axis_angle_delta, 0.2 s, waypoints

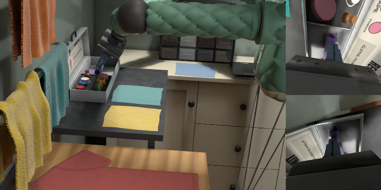R 825 -382 69, 50 1 -87, -87 -1 -50, 2. L 822 -242 68, 50 1 -87, 87 2 50, 2. Base. Camera 476 1702 708, 7 -93 -37, -100 -9 4

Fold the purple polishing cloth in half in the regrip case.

right position: 2.0 0.2 2.0; rotation: -0.18 -0.98 0.01 1.0; gripper: 0.3
left position: 2.0 0.2 2.0; rotation: 0.03 -0.99 0.15 0.9; gripper: 0.2
base: 0.0 0.0 0.0
